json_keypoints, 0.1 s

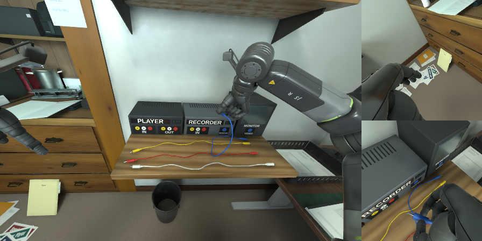R 503 -331 189, 33 37 -87, 18 -93 -33, 0, tips 17 36 106, 18 57 108, 6 45 63, -10 43 56, -22 42 51. L 468 225 204, 15 -9 -98, -50 -86 0, 96, tips 15 12 123, 21 -106 124, 4 -106 125, -13 -107 122, -28 -104 102. Base. Head -20 22. Camera 166 -32 407, 80 -31 -51, -33 -94 6
{"right": {"points": [463.9, -375.4, 293.0, 501.4, -321.7, 192.0, 505.0, -340.3, 185.4], "thumb": [17.3, 35.9, 105.9], "index": [18.4, 56.7, 108.1], "middle": [6.3, 45.2, 62.6], "ring": [-9.9, 43.0, 55.8], "little": [-21.9, 41.8, 50.9]}, "left": {"points": [450.1, 236.2, 322.5, 439.0, 175.3, 204.5, 497.3, 275.5, 204.2], "thumb": [15.1, 12.0, 123.1], "index": [21.1, -105.7, 124.2], "middle": [4.0, -106.2, 125.3], "ring": [-12.5, -106.9, 121.6], "little": [-28.1, -104.4, 102.2]}, "base": [0.0, 0.0, 0.000], "head": [-0.346, 0.383]}

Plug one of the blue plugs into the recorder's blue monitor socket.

{"right": {"points": [449.9, -418.0, 278.1, 492.4, -368.5, 176.9, 492.8, -387.3, 169.9], "thumb": [18.3, 44.0, 101.7], "index": [20.0, 49.7, 104.0], "middle": [6.3, 44.5, 62.7], "ring": [-10.0, 43.3, 55.6], "little": [-21.3, 41.3, 51.2]}, "left": {"points": [449.6, 236.1, 322.5, 438.6, 175.1, 204.4, 496.9, 275.4, 204.3]}, "base": [0.1, 0.0, 0.000]}
